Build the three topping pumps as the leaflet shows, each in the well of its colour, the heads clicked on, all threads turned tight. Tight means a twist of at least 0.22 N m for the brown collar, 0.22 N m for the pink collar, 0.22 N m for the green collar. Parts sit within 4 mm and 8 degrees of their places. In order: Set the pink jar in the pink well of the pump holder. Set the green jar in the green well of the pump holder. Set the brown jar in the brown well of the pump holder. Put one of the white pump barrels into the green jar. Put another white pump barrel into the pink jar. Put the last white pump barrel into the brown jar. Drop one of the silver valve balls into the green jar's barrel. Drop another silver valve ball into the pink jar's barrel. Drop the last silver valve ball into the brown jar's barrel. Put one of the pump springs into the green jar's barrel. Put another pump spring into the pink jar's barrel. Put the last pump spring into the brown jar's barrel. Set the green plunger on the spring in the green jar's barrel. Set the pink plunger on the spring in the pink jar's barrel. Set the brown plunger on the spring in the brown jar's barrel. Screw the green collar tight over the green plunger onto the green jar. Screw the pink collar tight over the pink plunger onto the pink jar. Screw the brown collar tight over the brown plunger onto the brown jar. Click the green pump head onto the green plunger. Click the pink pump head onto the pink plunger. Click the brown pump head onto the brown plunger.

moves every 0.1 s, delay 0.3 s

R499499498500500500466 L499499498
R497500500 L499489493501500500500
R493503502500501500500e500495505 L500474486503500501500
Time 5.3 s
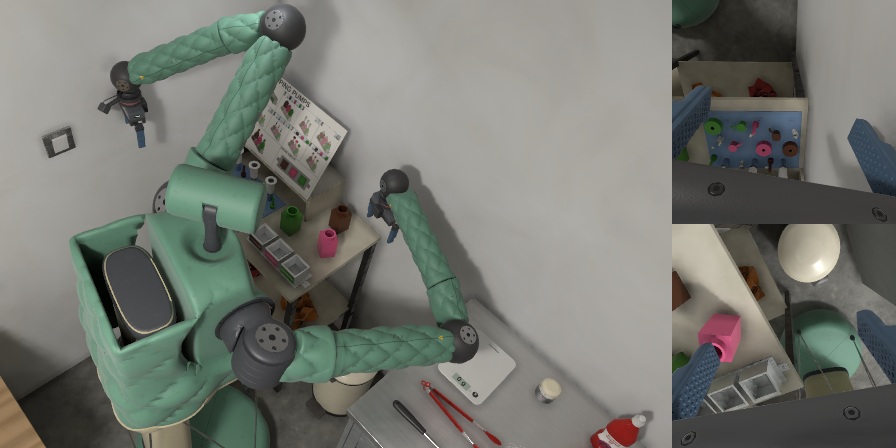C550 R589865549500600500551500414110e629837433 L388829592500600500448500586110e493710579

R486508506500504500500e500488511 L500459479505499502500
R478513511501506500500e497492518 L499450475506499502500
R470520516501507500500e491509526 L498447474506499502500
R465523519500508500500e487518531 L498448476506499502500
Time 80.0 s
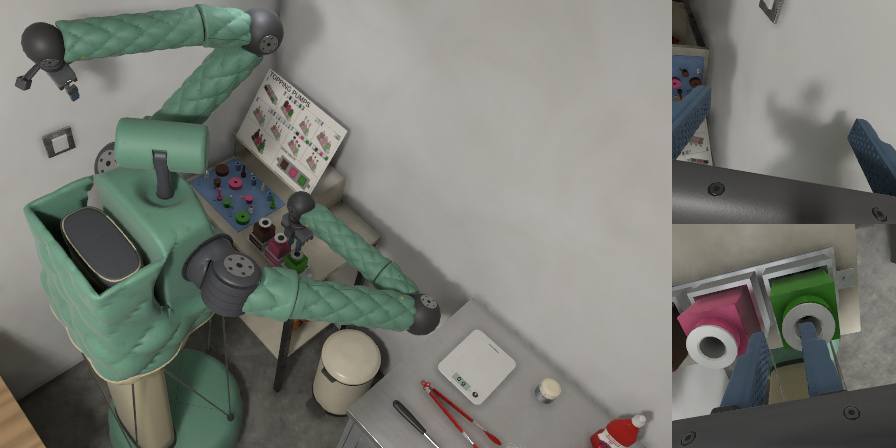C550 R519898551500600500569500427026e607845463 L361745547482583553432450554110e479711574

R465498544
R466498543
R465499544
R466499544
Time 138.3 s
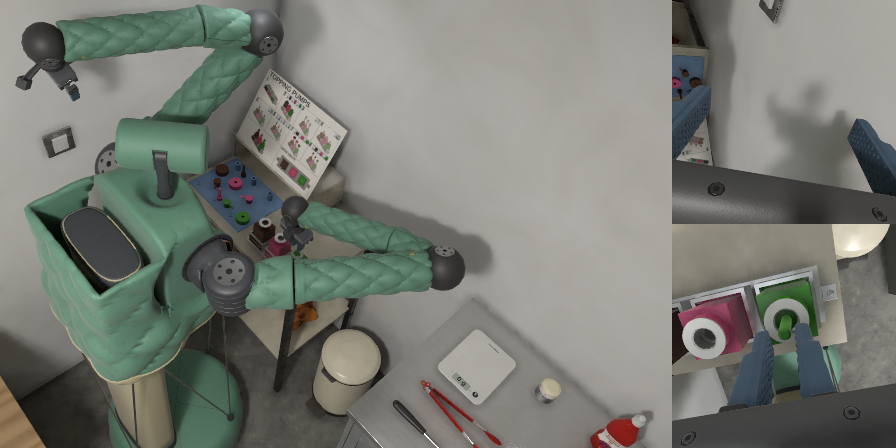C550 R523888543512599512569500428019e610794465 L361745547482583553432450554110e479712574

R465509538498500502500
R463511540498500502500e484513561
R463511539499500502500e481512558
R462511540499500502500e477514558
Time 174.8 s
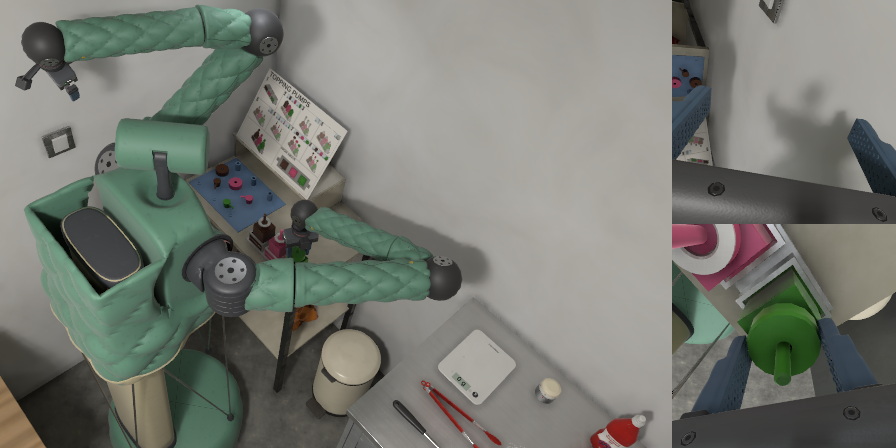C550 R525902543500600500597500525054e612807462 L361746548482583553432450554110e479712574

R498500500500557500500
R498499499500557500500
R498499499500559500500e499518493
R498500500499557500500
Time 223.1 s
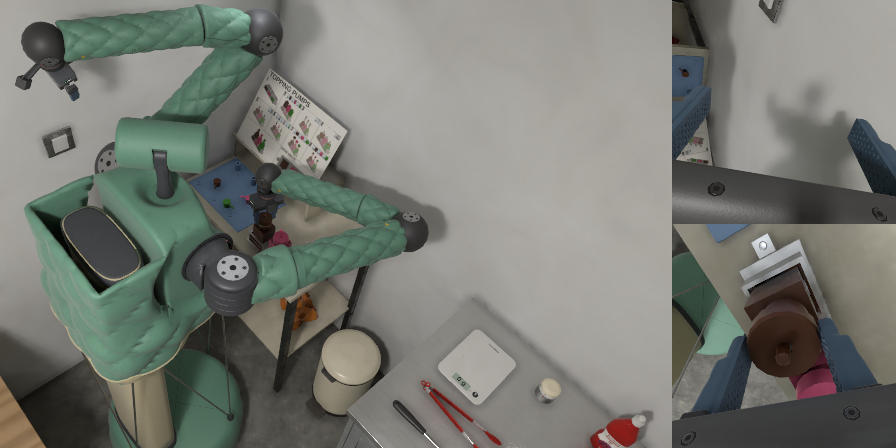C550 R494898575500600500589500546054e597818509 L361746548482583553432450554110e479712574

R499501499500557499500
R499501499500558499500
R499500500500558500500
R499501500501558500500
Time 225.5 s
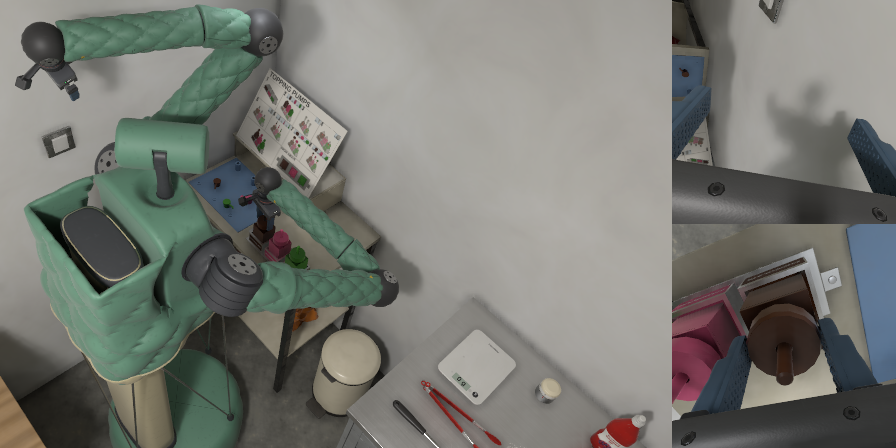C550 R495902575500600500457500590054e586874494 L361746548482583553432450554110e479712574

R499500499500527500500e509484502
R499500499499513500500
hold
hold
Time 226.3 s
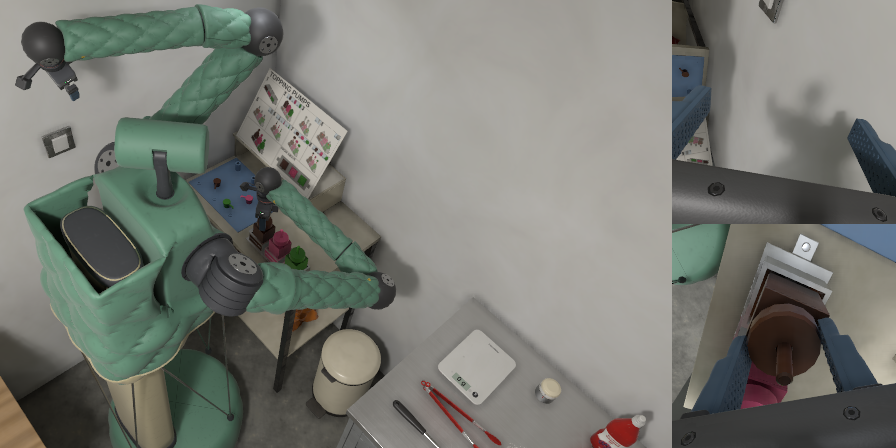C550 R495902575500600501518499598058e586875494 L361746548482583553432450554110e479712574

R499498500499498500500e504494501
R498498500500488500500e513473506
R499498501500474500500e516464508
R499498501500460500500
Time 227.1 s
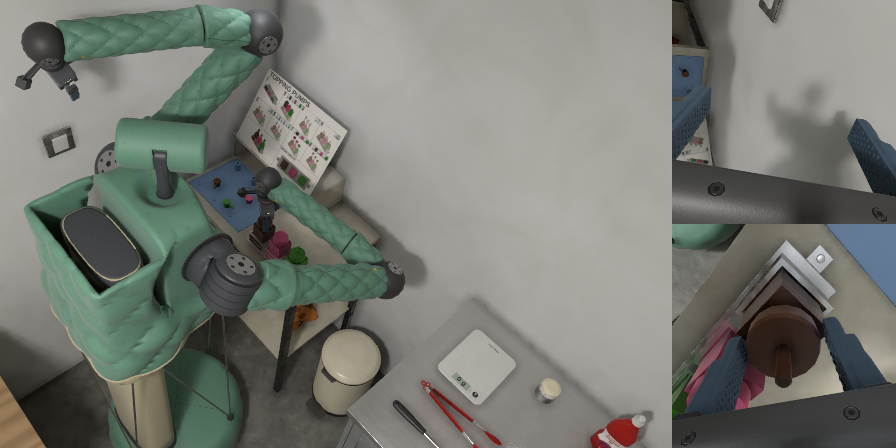C550 R494903575500600500466500594061e591862498 L361746548482583553432450554110e479712574

R499498500500441500500
R499498500500443500500
R499498500500442500500
R499499499500442500500
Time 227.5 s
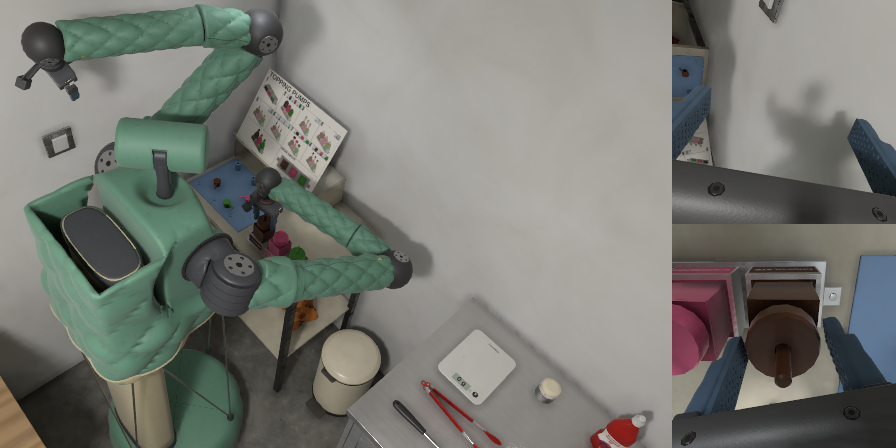C550 R495903575500600500412500547061e594853500 L361746548482583553432450554110e479712574

R499499499500442500500e504477505
R499498500500442500500
R499499500500442500500
R499499500500442500500
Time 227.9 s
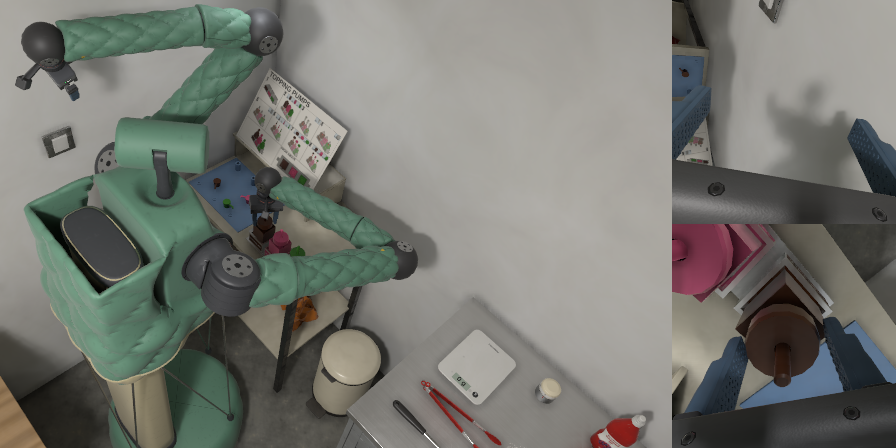C550 R494903575500600500406500466061e596844502 L361746548482583553432450554110e479712574

R499499499500442500500e502477505
R499498499500442500500
R499498500500441500500
R499499500500442500500
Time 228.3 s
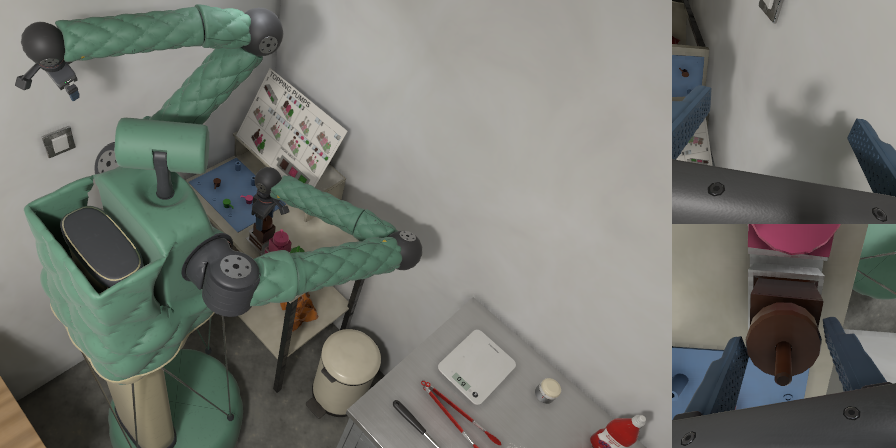C550 R494903575500600500470500405061e597832506 L361746548482583553432450554110e479712574

R499499500500441500500
R499499499500442500500
R499498499500442500500
R499499499500442500500e499480505
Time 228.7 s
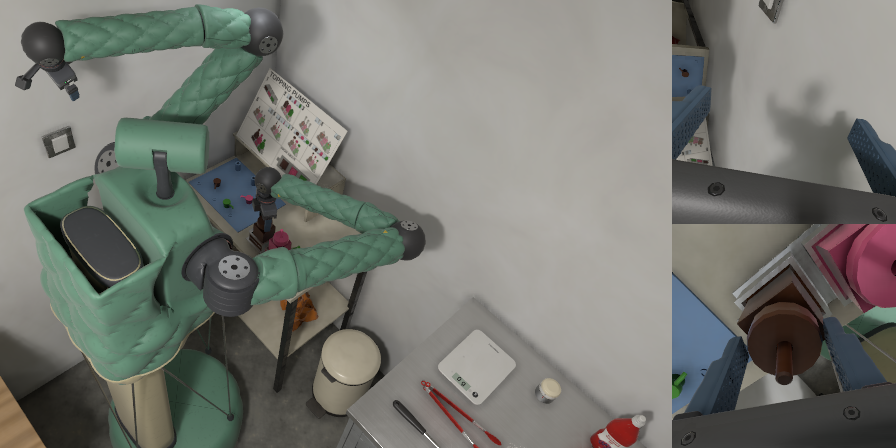C550 R494903575500600500551500414061e597824508 L361746548482583553432450554110e479712574

R499499500500443500500
R499499500500442499500
R498498500500443500500
R499498499500452500500
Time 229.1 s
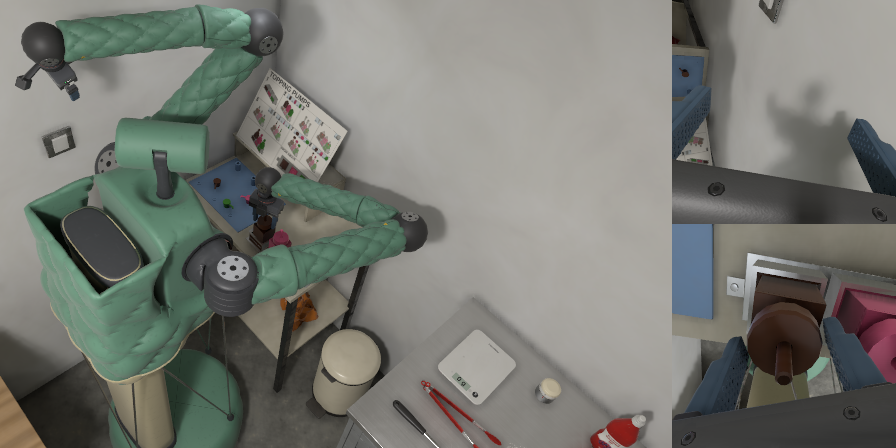C550 R495903575500600500598500480061e597816510 L361746548482583553432450554110e479712574

R499499499500466500487
R499499499500480500500
hold
hold
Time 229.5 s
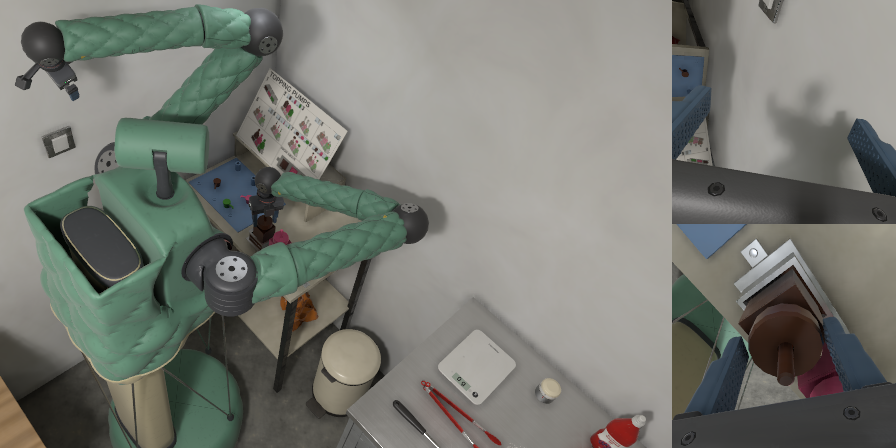C550 R494903575500600500589500546061e596811512 L361746548482583553432450554110e479712574

R499499500500502499500
R499499500500513499493
R499499500500527500504
R499499500500541500500e503510495
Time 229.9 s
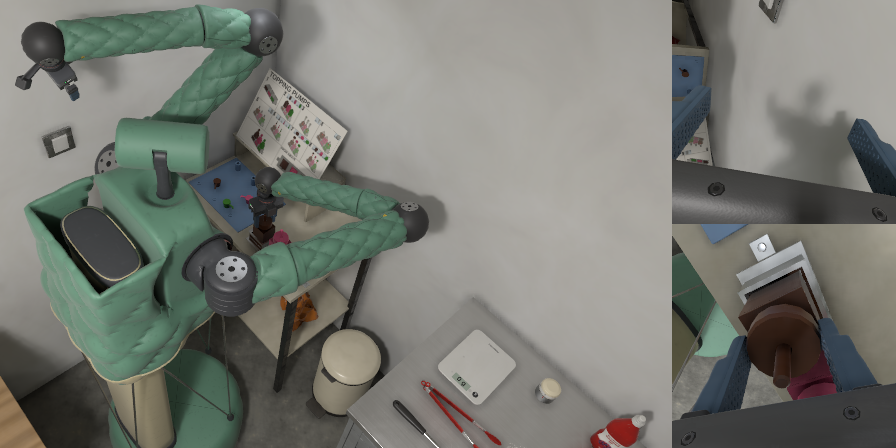C550 R494903575500600500586500551054e596810512 L361746548482583553432450554110e479712574

R500499500500552500500
R500500499500555499500
R499500499500558499500
R499499499500557499500
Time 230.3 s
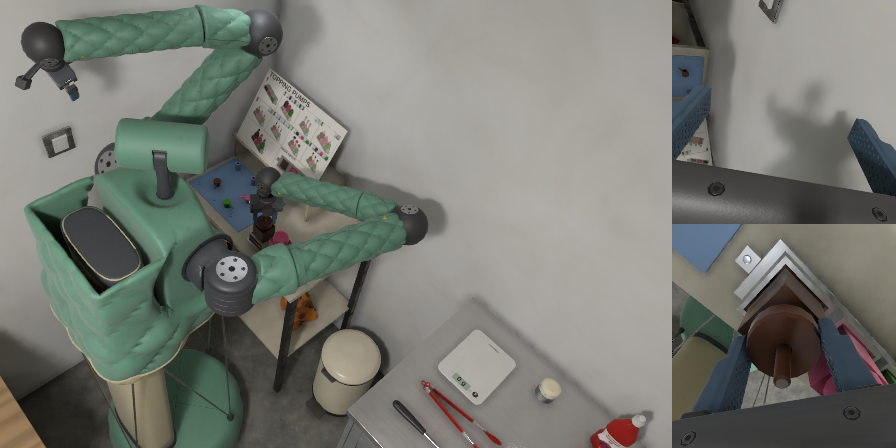C550 R494903575499600500600501500054e596814511 L361746548482583553432450554110e479713574

R499499499500557500500
R499500499500558500500
R499500499500558500500e500518494
R499499499499557500500
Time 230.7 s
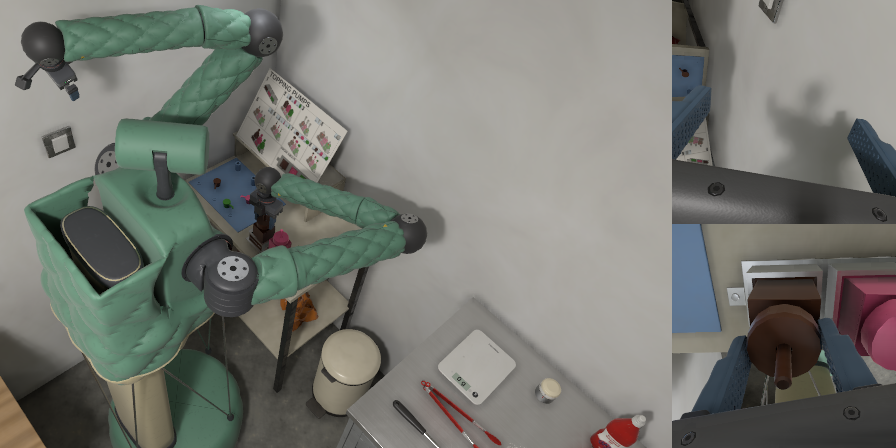C550 R494903575500600500576500435054e597820509 L361746548482583553432450554110e479713574

R499499499499558500500
R499500499499557500500
R499499499500557500500
R499499499499557500500
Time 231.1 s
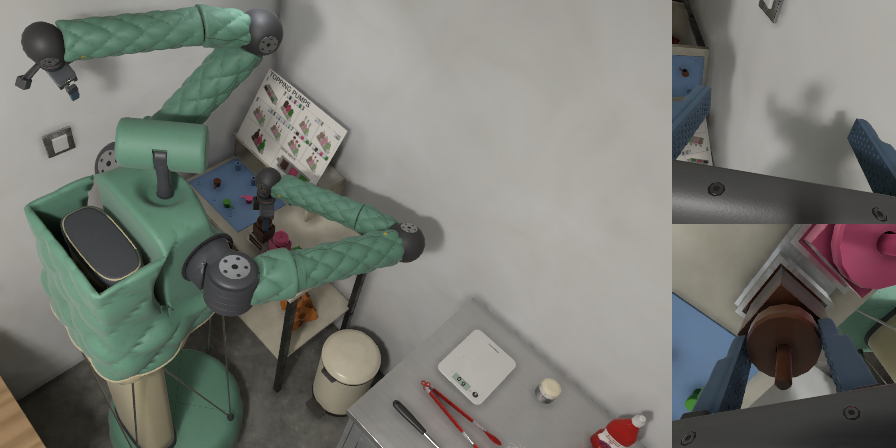C550 R494903575500600500493500400054e597830506 L361746548482583553432450554110e479712574

R498500499499557500500e499520494
R498499499499557500500
R498499499500558501500
R498499499500560501500
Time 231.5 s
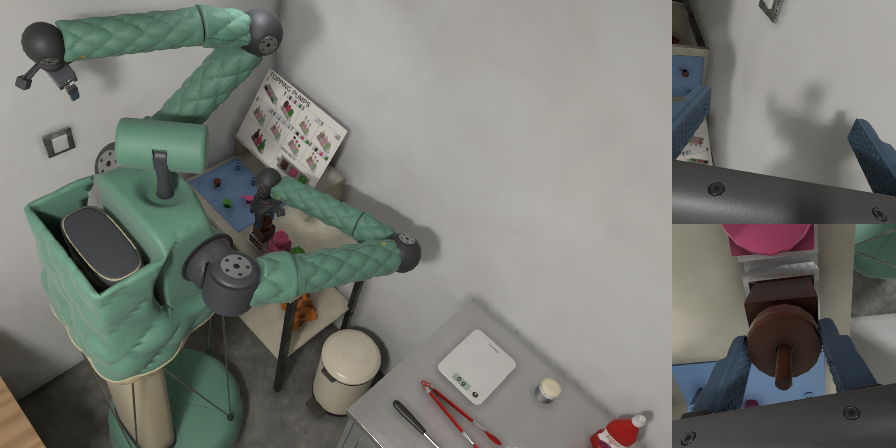C550 R495903575500600500428500430054e597837504 L361746548482583553432450554110e479712574

R498500499500560501500
R498499499500561501500e495525492
R498499499500561501500
R498499500500559501500
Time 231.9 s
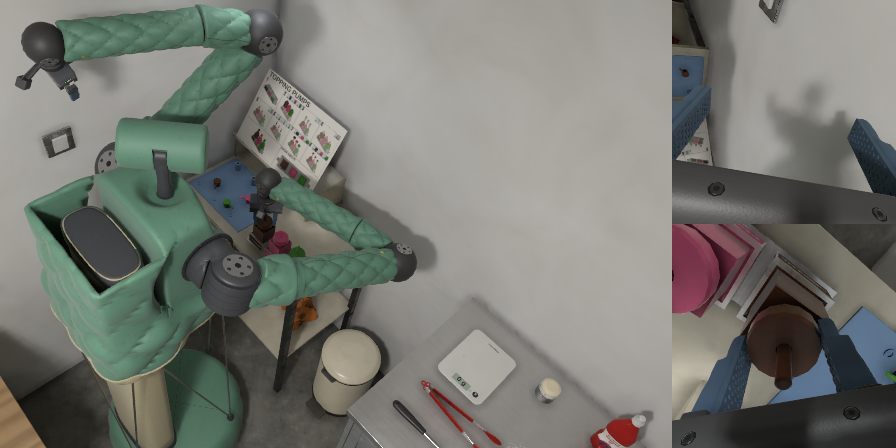C550 R495903575501600501400501506054e595846502 L361746548482583553432450554110e479712574

R498499500500561501500
R498499500500561501500e492527491
R498500500500560500500
R498499500500556500500
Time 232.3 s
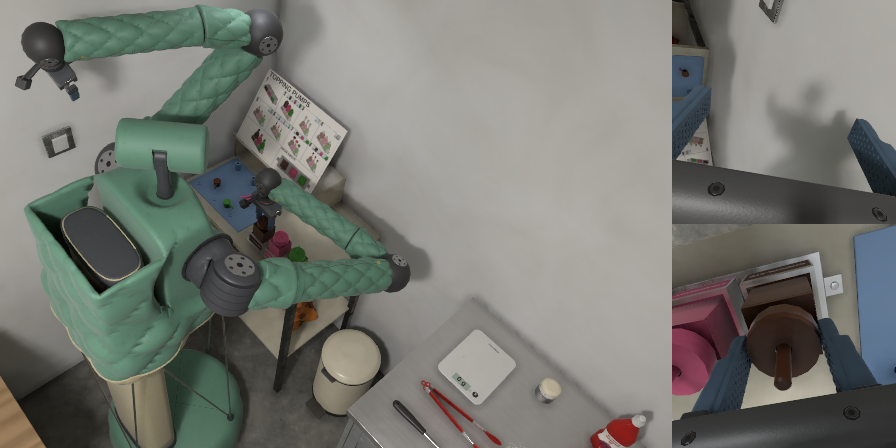C550 R495903575500600500440500580054e593856499 L361746548482583553432450554110e479712574

R498499500501545500500
R498499500501532500500
R499499500500516500500
hold
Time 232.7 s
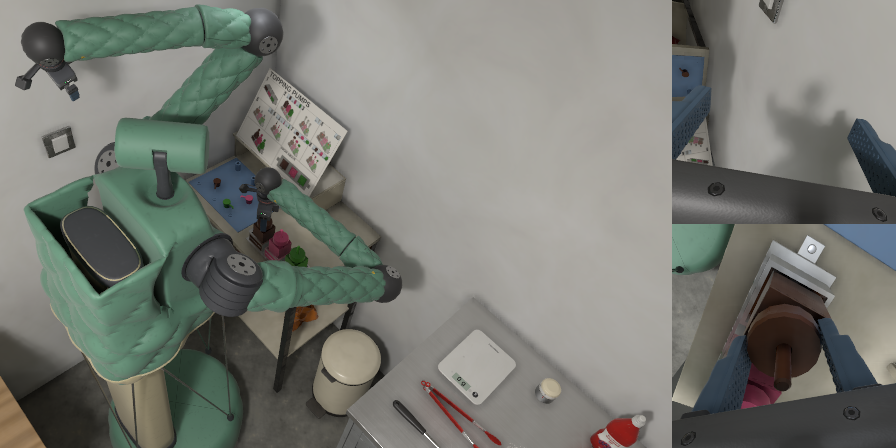C550 R495903575500600499518501598054e589868496 L361746548482583553432450554110e479712574

hold
R499499500501500500510
R499499500501500500508
hold
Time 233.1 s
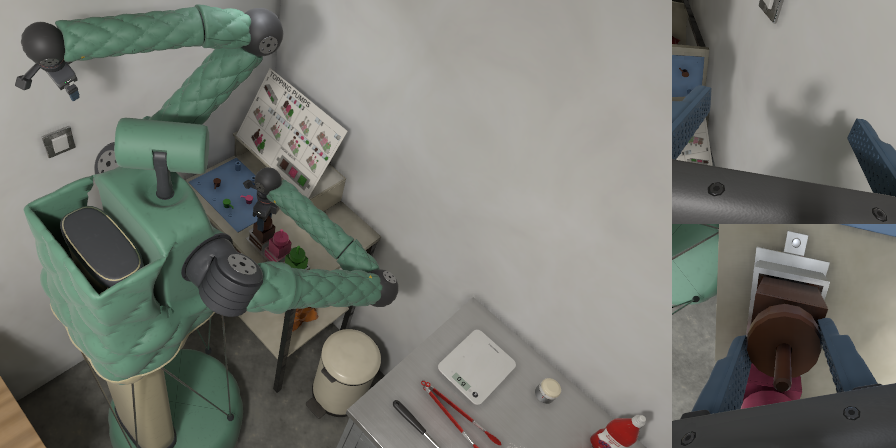C550 R495903575500600499538501592054e587872495 L361746548482583553432450554110e479712574

hold
R498499500500499500500
R498499500500490500500
R499498500500476500500
R500498500500460500500
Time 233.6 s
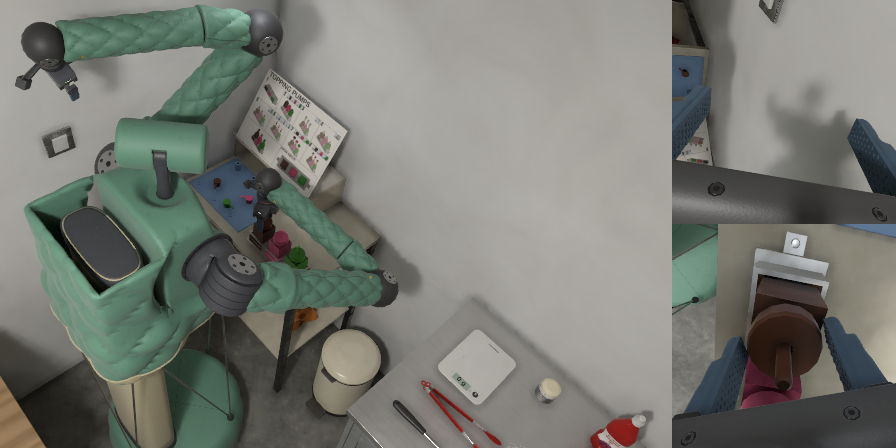C550 R495903575500600500538500592062e587872495 L361746548482583553432450554110e479712574

R499499499500448500500e512472505
R499499499500443500500
R499498499500441500500
R499498500500440500500
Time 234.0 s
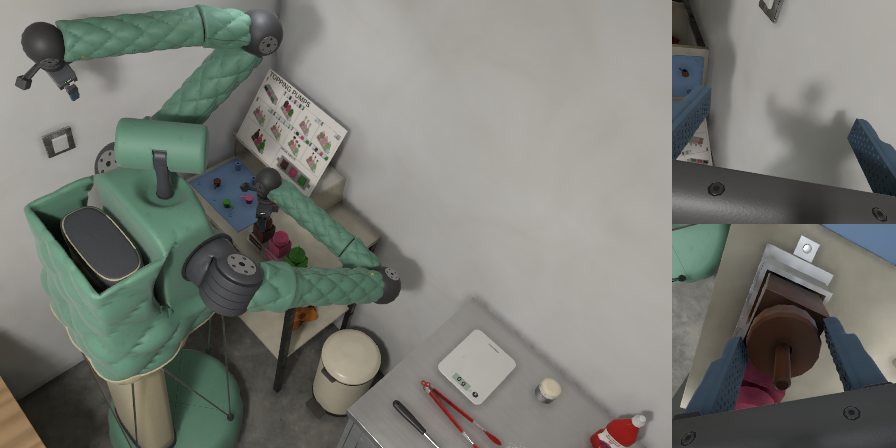C550 R494903575500600500497500600062e590865497 L361746548482583553432450554110e479712574

R499498500500440500500
R499499500500439500500e508473505
R499499499500440500500
R499499499500440500500
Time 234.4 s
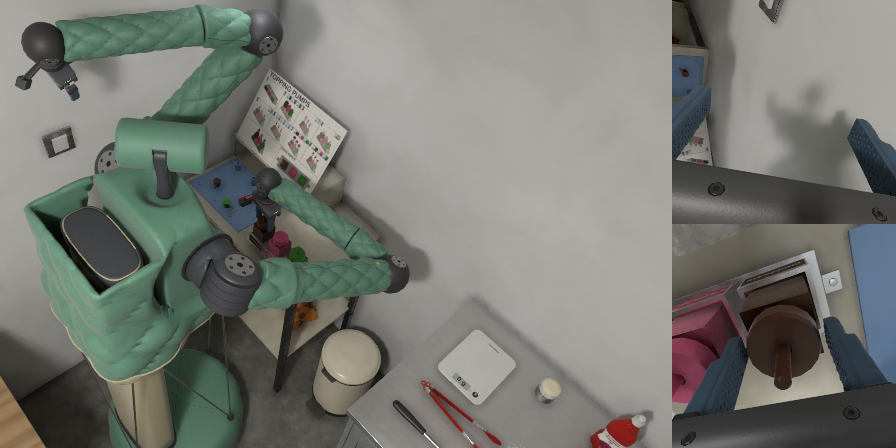C550 R494903575500600500423500564062e594854500 L361746548482583553432450554110e479712574

R499499500500440500500
R499498500500441500500
R499498500500443500500e504476505
R498499499500443501500
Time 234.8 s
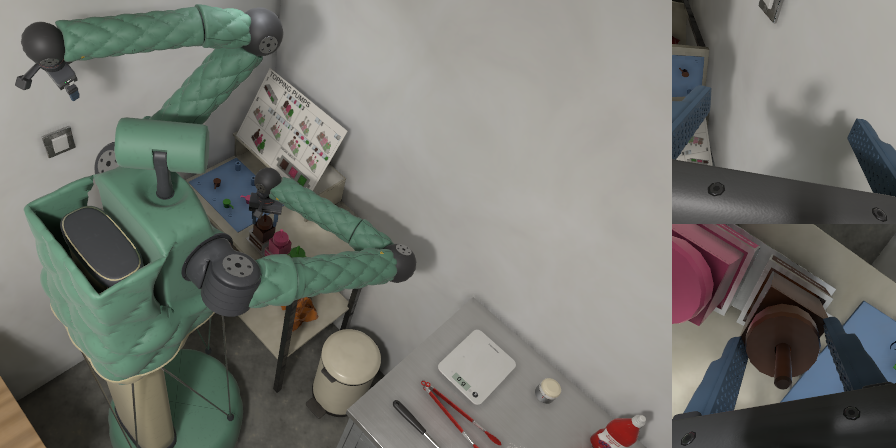C550 R495903575500600500400500494062e595845502 L361746548482583553432450554110e479712574

R499499499500442500500
R499498499500442500500
R499498500500443500500
R499499500500444500500e501479505
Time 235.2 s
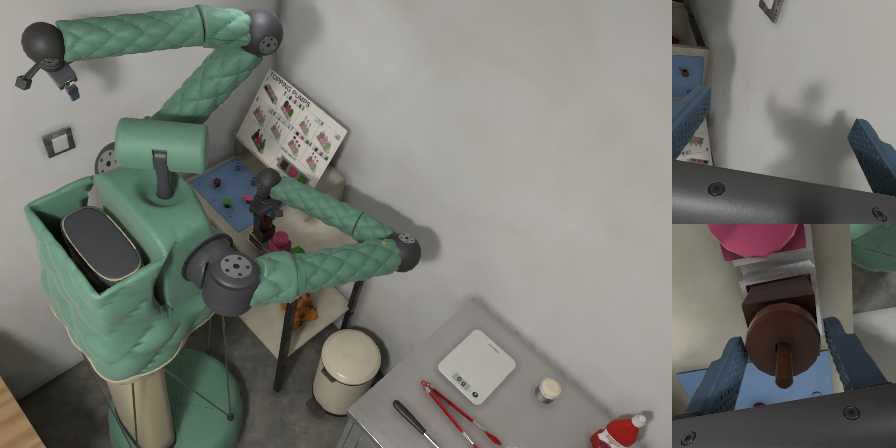C550 R494903575500600500447500415062e597834505 L361746548482583553432450554110e479712574

R499499500500443500500
R499498500500442500500
R499499500500442500500
R499499499500442500500
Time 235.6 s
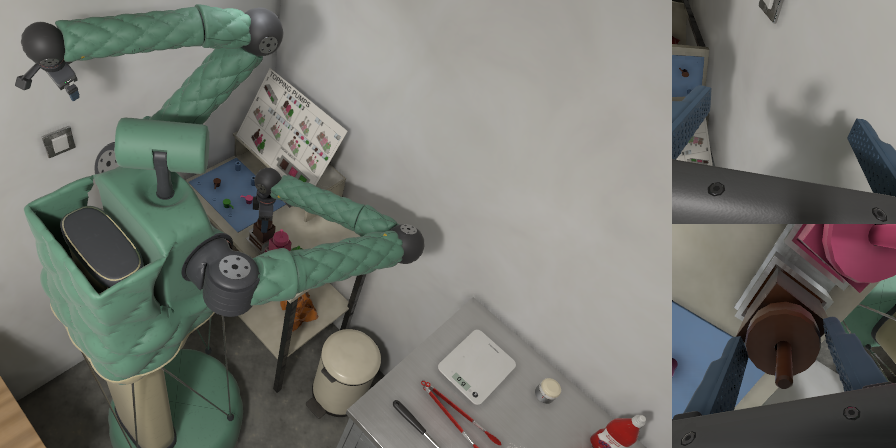C550 R494903575500600500525500403062e597825508 L361746548482583553432450554110e479712574

R499499499500443500500
R499498499500443500500e498483505
R499499500500442499500
R499498500500444500500
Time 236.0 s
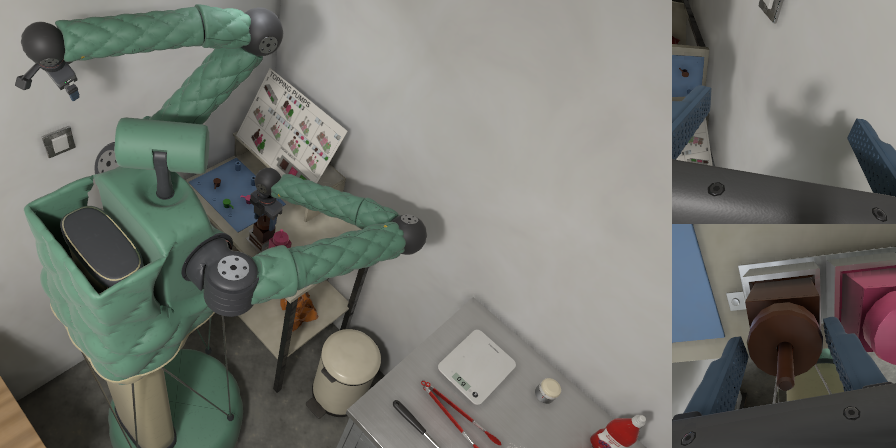C550 R494903575500600500588500453062e597818510 L361746548482583553432450554110e479712574

R499499499500453500500
R499499499500466500487
R499499500500482500500e499493503
R499499500500494500500
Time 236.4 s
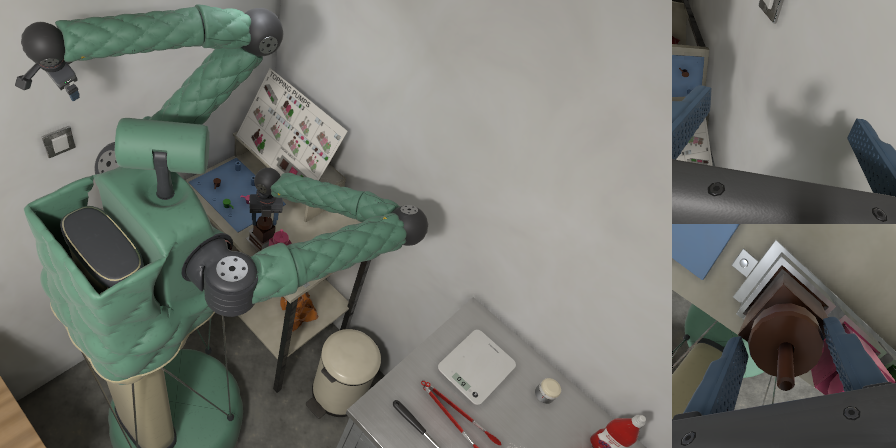C550 R494903575500600500595500530062e596811512 L361746548482583553432450554110e479712574

hold
R499499499500502500492
R499499499500513500500
R499499499500527500500
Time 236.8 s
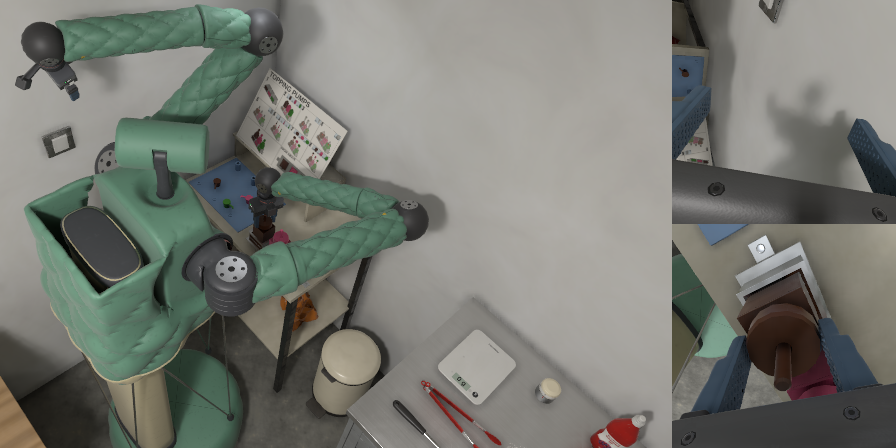C550 R494903575500600500586500551054e595809513 L361746548482583553432450554110e479712574

R499499500500543499500
R499499500500553500500
R499499500500558500500
R499500499500558500500
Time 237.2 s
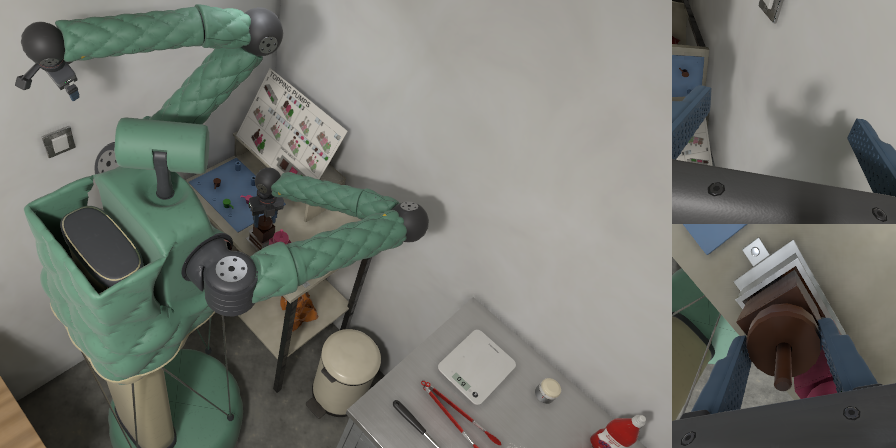C550 R494903575500600500594500535054e596811512 L361746548482583553432450554110e479712574

R499499499500557500500e502518493
R499499499500557500500
R499499499500557500500
R499499499500558500500
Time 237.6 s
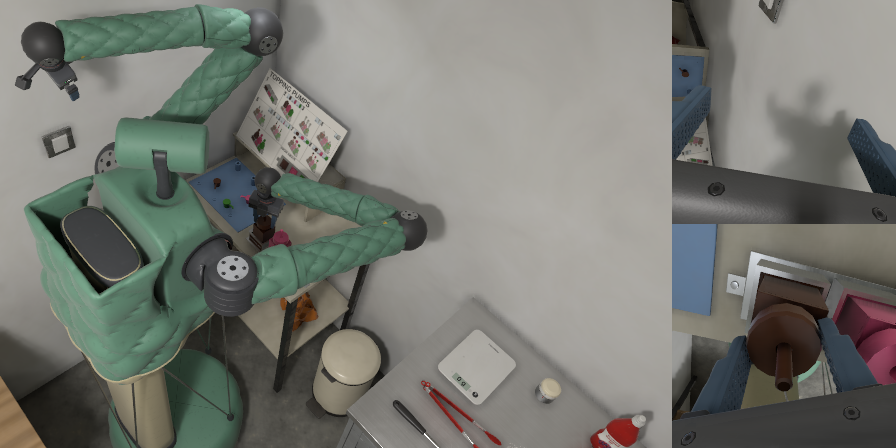C550 R494903575500600500585500448054e597820509 L361746548482583553432450554110e479712574

R499499499500558500500e501519493
R499499499500559500500
R498499499500559500500
R498499499500559501500
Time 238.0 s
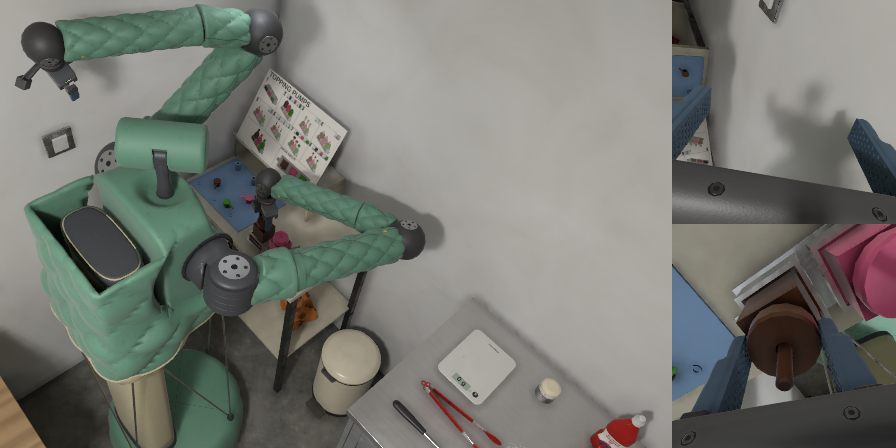C550 R495903575500600500520500402054e597828507 L361746548482583553432450554110e479712574

R499499499499557501500e499521492
R499499499499559501500
R498499499499559501500
R498499499500559500500
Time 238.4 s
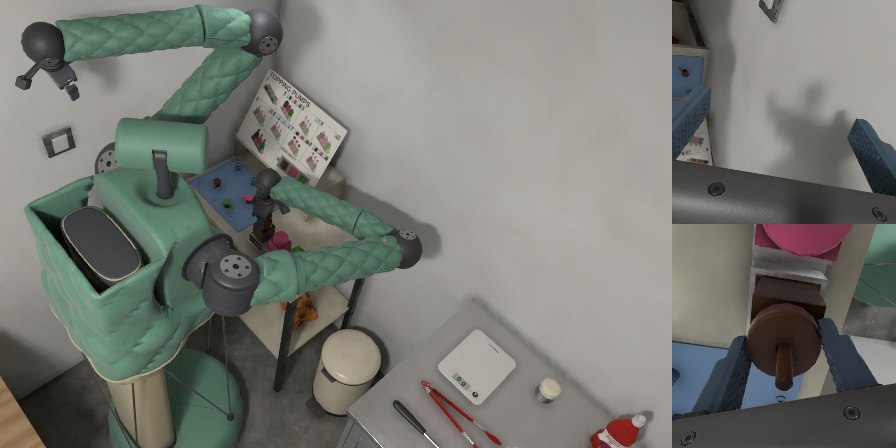C550 R495904575500600501441501420054e597837504 L361746548482583553432450554110e479712574

R498499500500558500500
R498499500500559501500e496522493
R498499500500558501500
R498499499500556500500
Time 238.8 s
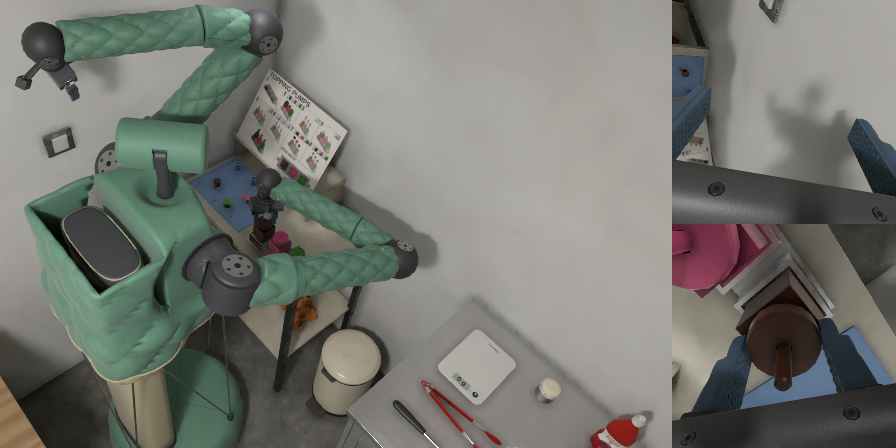C550 R495904575500600500400500490054e595847501 L361746548482583553432450554110e479712574

R498499500500546500500
R498499500500534501500
R498499500500519501500
hold
